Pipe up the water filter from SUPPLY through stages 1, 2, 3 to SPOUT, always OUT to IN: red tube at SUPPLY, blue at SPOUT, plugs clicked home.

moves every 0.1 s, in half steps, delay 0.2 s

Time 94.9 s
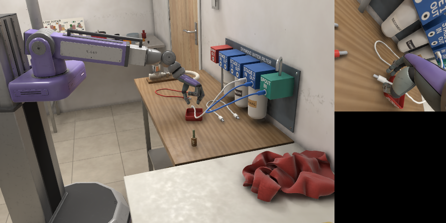C524 R520643592498596473600500493029t515526622i524569623m506570622r491532578l482532570e469588600

R498508498
hold
hold
hold
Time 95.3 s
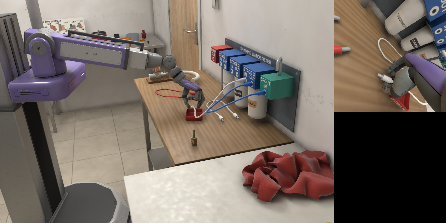C524 R520646591498596473600500493029t515526622i524569623m506570622r491532578l482532570e469590600

Rt500503500i500498500m500498500
Rt500504500i500497500m500496500
Rt500504500i500497500
Rt500504500i500497500m500496500
Rt500504500i500497500m500496500
Ri500497500
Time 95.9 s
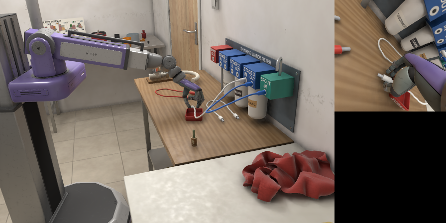C524 R520646591498596473600500493021t515530622i524566623m506566622r491532578l482532570e469590600

Rt500504500i500497500m500496500
Ri500496500
Rt500499500m500501500
Ri500497499
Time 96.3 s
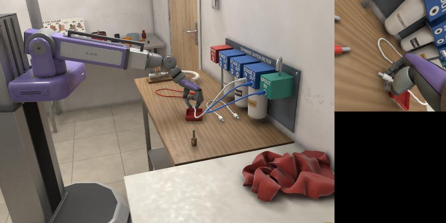C524 R520646591498596473600500493015t515533622i524563623m506563622r491532578l482532570e469590600

Rt500504499i499499500m500498500
Rt502514495i499497499m500493498r500499497l501500498
Rt503521492i498493498m500490496r500499496l502499496
Rt502520492i498490498m500489496r500499496
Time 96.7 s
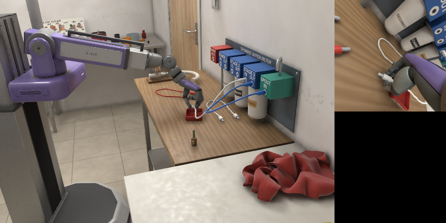C524 R520646591498596473600500493013t515533622i524561622m506562623r491531578l482532570e469590600

Rm499489495r500499496l502500496
Ri499489497r500499496l502500496
Ri499490497r500499496l501499496
Rr500499496l501499496
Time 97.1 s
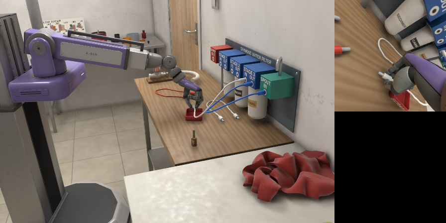C524 R520646591498596473600500493010t515535621i523560622m506561623r492530573l483531565e469590600

Rr500499496l500499496
R502490500500502500500r500499496
R506476500502504498500r500499496l500500498
R510466495507512493500r500500496
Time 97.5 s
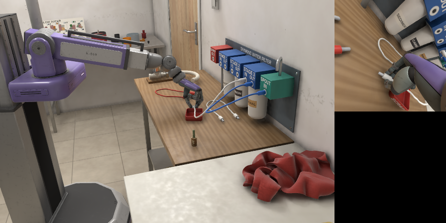C524 R520646591498596473600500493010t515535621i524560622m505561622r492529569l483530559e469589600

R509460491515522489500
R511458487522530480500r500500497l500501499
R511458483528534474500
R510462479530538472500
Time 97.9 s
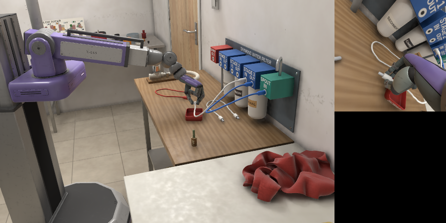C524 R523638591501598481598495481010t515535621i523560622m505561622r492528566l483530557e469584599

R510464477532538469500
R512466477530542472500
R514468475528544478500
R518468474525548486500
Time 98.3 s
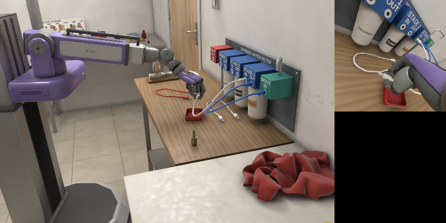C524 R526631587520598500586483452010t515535621i523560622m506561622r492528564l483531556e466581595

R520464472520552496500
R522462472514554505500
R524464472511554513500
R526464474508552521500
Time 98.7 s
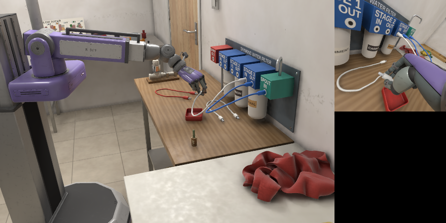C524 R530624582529596507562487422010t515535621i523560622m505561622r492528564l483531556e473575596

R526464476504548528500t501518493r500501498
R524468480498542530500
R521472484496536530500
R517476489496530524500
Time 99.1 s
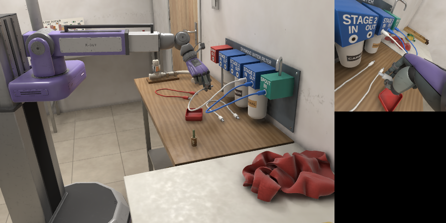C524 R535617577516599504530499405010t515535621i523560622m505561622r492529564l483531556e493566598

R511482491497520516500
R505488494499510508500
R502492496498504504500
hold
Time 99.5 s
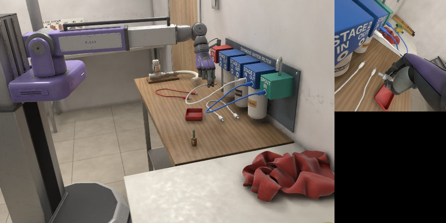C524 R538612574501600500512500401010t514535621i523560622m505561622r492529563l483531556e506562599

hold
R498498498
hold
hold
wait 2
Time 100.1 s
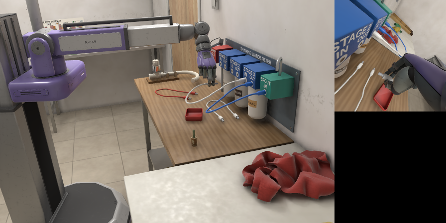C524 R538612574500600499511499401010t514535621i523560622m505561622r492529563l483531556e507561599

hold
R511486493502500498500
R527474488502500496500
R539468487502498494500
R543468488501498492500
R548472492501498492500
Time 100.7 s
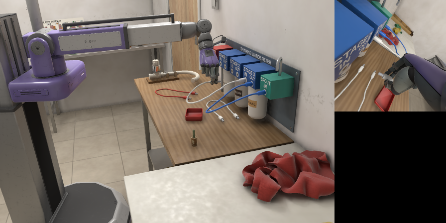C524 R544608572502600500511500401010t514535621i523560622m505561622r492529563l483531556e510558597

R550478496501498492500
R542484499
R530490502
hold
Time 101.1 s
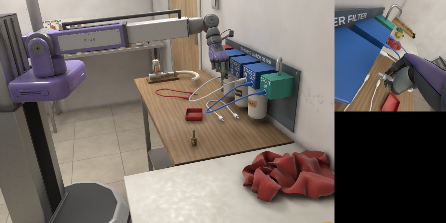C524 R553604571507600501513500401010t514535621i523560622m505561622r492529563l483531556e516555596

R502498500
hold
hold
R498496498
R502496500500498498500
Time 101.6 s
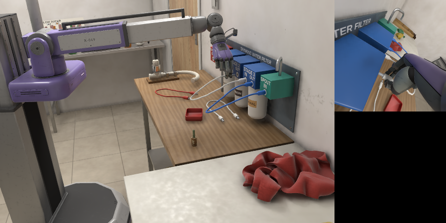C524 R556603572507600501513500401010t514535621i523560622m505561622r492529563l483531556e520554596

R506496504500496498500
R508496503
R508496501
R506498500
R504498500
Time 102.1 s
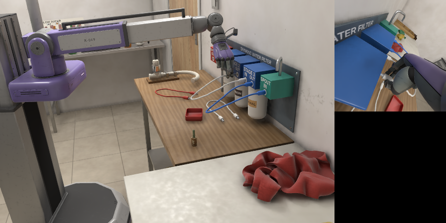C524 R558603573508600501514500401010t514535621i523560622m505561622r492529563l483531556e522554597

R504498500
R502498500
R504496502
R508496501
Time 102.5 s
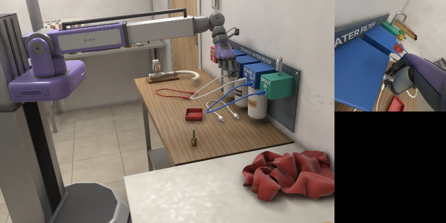C524 R560603573508600501514500401010t514535621i523560622m505561622r492529563l483531556e523554597

R510496501
R512498503
R510498503t505518493i499492498m500488495l501500501
hold
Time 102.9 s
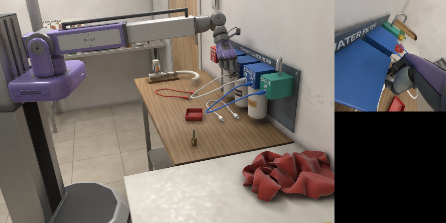C524 R561603573508600501514500401010t512535621i523560622m505562623r492529563l483531556e525554598

R498500500t509518493
hold
hold
hold
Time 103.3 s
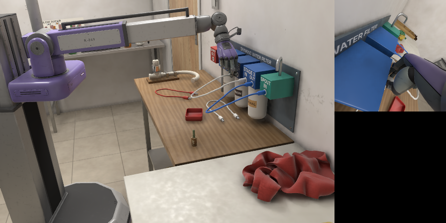C524 R561603573508600501514500401010t511535621i524560622m506561623r492529563l483531556e524554598

hold
Rt509518493
hold
Rt510531483i497484494m499482490r499500500l501500502
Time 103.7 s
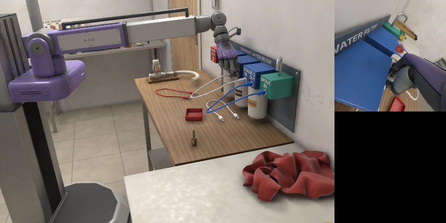C524 R561603573508600501514500401010t512535621i524560622m506561623r492529563l483531556e524554598

R504500502t513545467i496474489m499474483
R506502502t513548463i496473488m500473483
R508502501i496472487l500500501
R510502501m500473483r500500498
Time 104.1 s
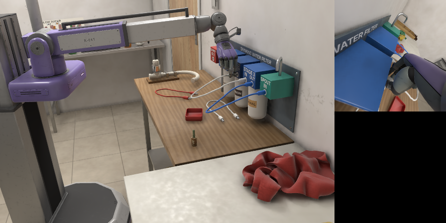C524 R561603574508600501514500401008t512536621i522559622m504560622r492529564l483531557e525554598

R512502505t514547463m498472482l501500500
R510502505m498472482
R515504509
R519506513
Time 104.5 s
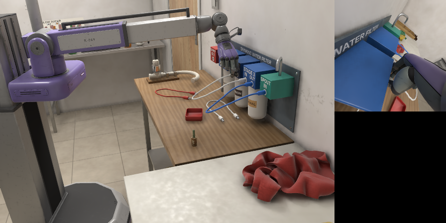C524 R562603574508600501514500401007t512537621i524559622m506560622r492529564l483531557e526554598

R521506514t512547462m498473483
R523506516
R523506516
R519506516t515545464
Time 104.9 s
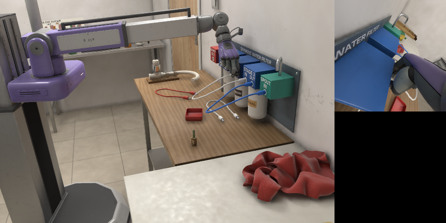C524 R563603574508600501513500401007t510538620i524559622m506561622r492529564l483531557e528555599

hold
R517506517502496498500
hold
Rt515537471i496472488m498471483
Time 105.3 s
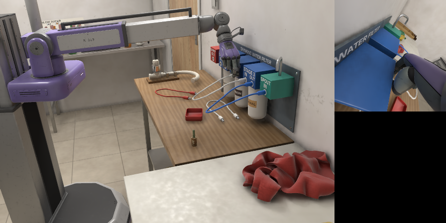C524 R564603574508600501513500401005t508540619i523560622m506562623r492529564l483531557e529555599

hold
R511510511
R504508506
R502506502
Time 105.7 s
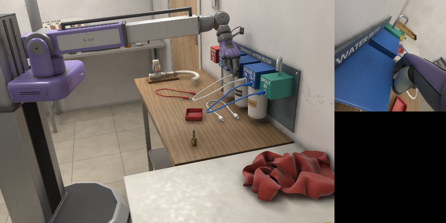C524 R564602574508600501513500401001t508545617i522560622m506562623r492529564l483531557e529554599

R498506498
hold
hold
R500498498500500500500
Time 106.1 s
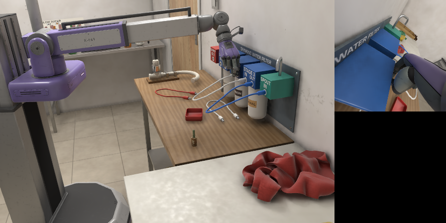C524 R564602574509600501514500401001t509544617i522559622m506561623r492529564l483531557e527554599

hold
R500506500t513538472i497478489m498474485
Rt511531477i498486492m498475486
Rt510528481i498489494m498477488r499500499l501500502
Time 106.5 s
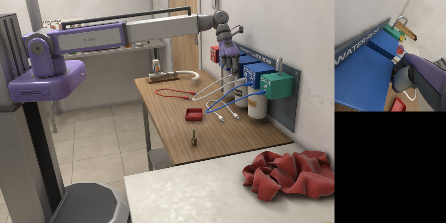C524 R564601574509600501513500401000t511551615i521545618m506557621r492529564l483531557e527553598

Rt510526483i498491495m498478489r499500500l500500502
Rt507516490i500497498m499485492r499500503l500501504
Rt505494501i503511504m499499498r500501506l500500504
Rt503478505i504519506m498508501r500502511l500500507
Rt503477505i503522506m497509501l500501510
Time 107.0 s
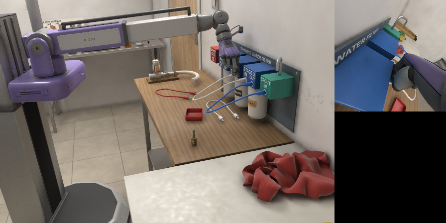C524 R564601574509600501514500401000t512552616i522545617m508557623r492529565l482531558e527553598

Rt503480505i503525506m499507501r499502507l500501509
Ri502523504l500501506
Ri500515501
Rt500500501l500501501
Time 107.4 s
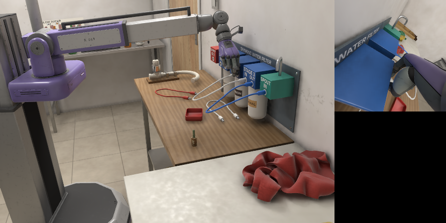C524 R564602574508600501514500401021t515530621i524565623m506566624r491531578l482532569e527554598

R498502496i499503500
R496506496500498502500i500499499
R492506495500500506500t500501500i499494499m500499499
R488504495499500508500t500501500i500492499
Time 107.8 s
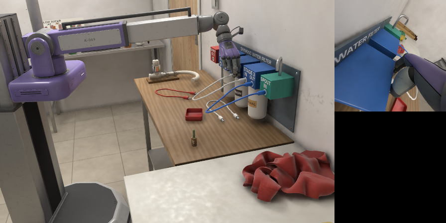C524 R564603574508600501514500401027t515529622i524576624m506567624r491532579l482532570e527554598

R486504495499502508500i500493500
R484506495499502510500
Ri500498500
hold
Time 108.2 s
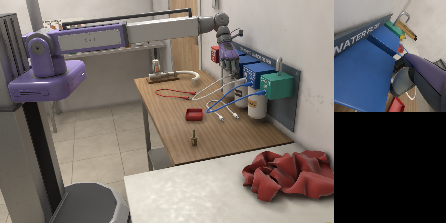C524 R562604573503600500514500401022t515529622i523568623m506566623r491532579l482532570e528555598

hold
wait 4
Rt500503500i500496499m500497500
Rt500504500i500494499m500496500
Rt500504500m500496500
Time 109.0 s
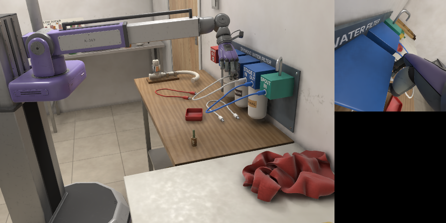C524 R561605573500600500513500401019t515530622i523565623m506565623r491532579l482532570e528555598

Rt500504500i500498500m500496500
Rt500504500i500499500m500496500
Rt500499500i500504500m500496500
Rt500503498i500501500m500499499
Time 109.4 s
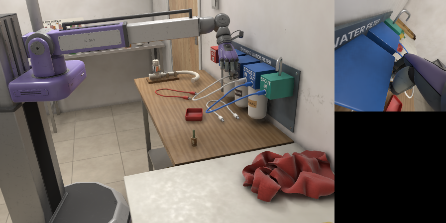C524 R561605573500600500513500401012t515534622i524561622m506560623r491532579l482532570e528555598

Rt501513495i499496499m500495497r500499496l501500498
Rt503522491i499490498m499491495l501499496
R496496498t503522491i499490498m499489495r500499496l502499496
Rt503521490r500499496l502499496
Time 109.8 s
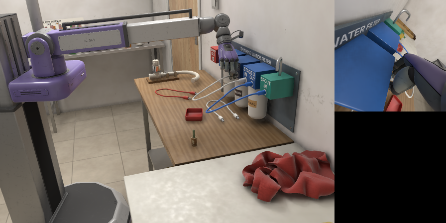C524 R561605573500600500513500401009t515536621i523561622m506559622r491531577l482532569e528555598

Rt503521490i498491497r500499496l502500496
R498498498t503522490i498490497m500488495r500499496l501499496
Rr500499496l501499496
Rt503522490r500499496l500499496
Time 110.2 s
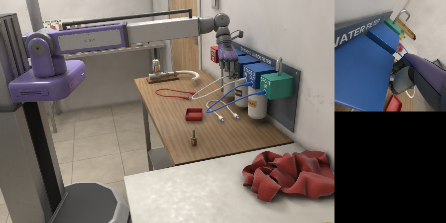C524 R561605573500600500513500401007t515537621i523560622m506559622r491530572l484531562e528555598

Rt504526487i498487496m499486493r500499496l500500498
R500496498t507540474i497478492m498478488r500499496l500501499
R500492500t510547463i496472488m497473483r500500496l500501499
R502490502t510548462r500500496
R502490502500500500500i497471487m498473483r500500496
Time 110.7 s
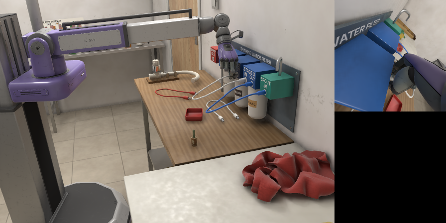C524 R561605573500600500513500401006t514537621i522559622m506558622r491529568l483531558e528555598

R506492504t511548462
R508494503t511548461i496470486m498472482r500500497l501500500
R513494507
R517496511
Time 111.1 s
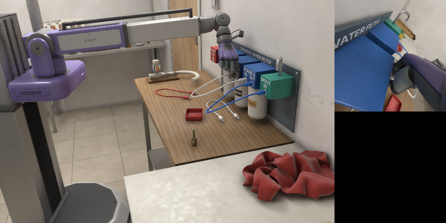C524 R561604573500600500513500401005t514538621i522560622m506557622r492529566l483531557e529555598

R521496512t512549461m498470481l500500501
R523496516
R525496516
R527498516
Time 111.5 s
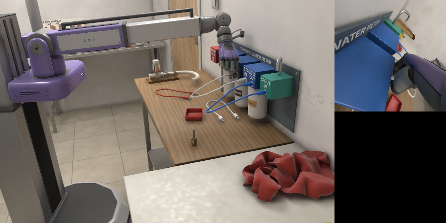C524 R561604573499600500512500401005t512539620i523560622m505558623r492529565l483531556e530555599

hold
Ri495468485m499467479
hold
hold
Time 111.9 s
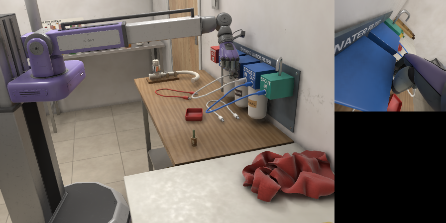C524 R562604574499600500511500401004t511541620i523561623m505560624r492529565l483531556e531555599

R517498517
R512500519
R514500519
R517500517
R521498516
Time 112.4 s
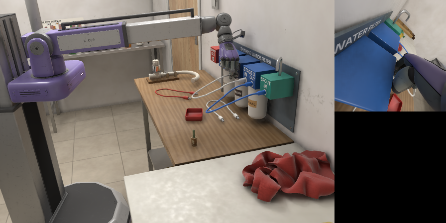C524 R562605574500600500511500401004t511542620i523563623m505560624r492529565l483531556e530555600

R519498515
hold
hold
R509496507
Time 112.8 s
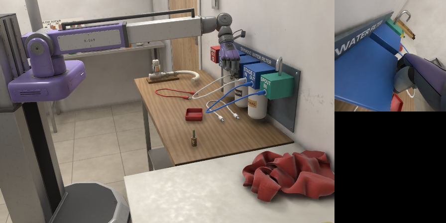C524 R563605575500600500511500401004t512542620i524563623m505560625r492529565l483531556e531556600

R502496500
R498494496
R493494493
hold
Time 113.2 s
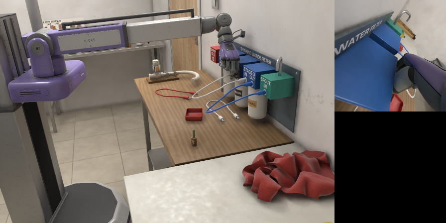C524 R562605574500600500512500401004t513541620i524562623m505559624r492529565l483531556e530555599

R496492496
hold
hold
R496496498
hold
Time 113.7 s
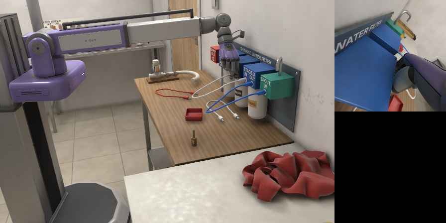C524 R562605574500600500513500401003t514540621i524560622m506556624r492529565l483531556e529555599

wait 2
Rt511546463i494471487m498472481
Rt507531481i497483494m499485490r500500503l501499504
Rt502502497i499501499m500504497r500502510l500501507
Rt501486501i499509501m500513500l499502513
Rt500484501i499510500m499514500
R500496498t500485502i499509501m499511501r500501503l499501507
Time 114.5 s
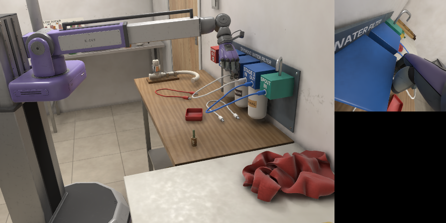C524 R562605574500600500513500401007t515538620i524562622m507559622r492529572l483531562e529555599

Rt500495501i500503500m499503500r499501503
hold
R494496496t500502500i500499500
R486488495i500499500m500499500
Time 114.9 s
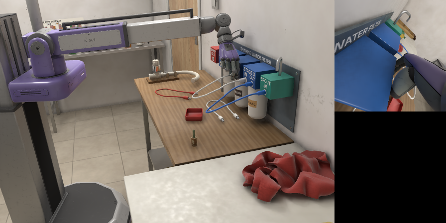C524 R562605574500600500513500401032t515524622i524571623m506571623r491531577l481532570e529555599

R473480492
R453470486
R441464493500496494500
R445466520498488478500
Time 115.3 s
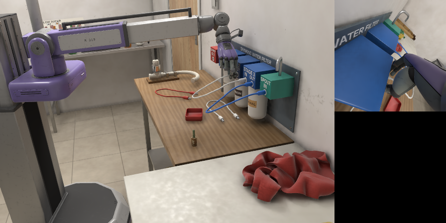C524 R559603573500600500513500401029t515525622i524570623m506570623r491532578l481532571e527554598

R457478542497482460500
R465492545496482448500
R469506541495480442500
R471518538493478438500
